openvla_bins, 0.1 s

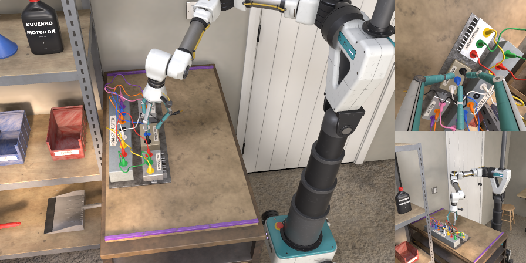R -174 -19 1601, -16 72 68, -98 -1 -22, 33, tips 0 -22 199, 20 11 199, -20 11 199. Base. Camera 1229, 2 -72 -70

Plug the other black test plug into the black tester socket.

141 118 138 131 123 112 46 128 128 128 127 128 128 128 128 128 128 128 128
